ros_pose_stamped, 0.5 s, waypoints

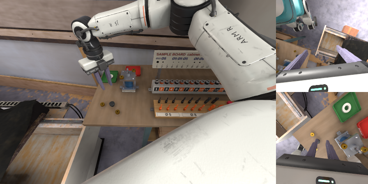R 526 -37 132, 0 0 -100, 32 -95 0, 35. L 318 305 345, 0 0 -100, 0 100 0, 128. Base. Head -26 50. Camera 139 -34 489, 57 -29 -77, -45 -90 0
right_pose: {position: {x: 0.5257, y: -0.0371, z: 0.1324}, orientation: {x: 0.986, y: 0.164, z: 0.002, w: 0.000}}
right_gripper: {position: 0.0350}
left_pose: {position: {x: 0.3180, y: 0.3050, z: 0.3446}, orientation: {x: -0.001, y: 1.000, z: -0.001, w: 0.000}}
left_gripper: {position: 0.1280}
base: {forward: 0.0000, left: 0.0000, turn_left: 0.000}
head: {pan: -0.462, tilt: 0.874}

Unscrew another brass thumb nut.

right_pose: {position: {x: 0.5493, y: -0.1150, z: 0.1731}, orientation: {x: 0.948, y: -0.318, z: 0.001, w: 0.003}}
base: {forward: 0.0001, left: 0.0000, turn_left: 0.000}
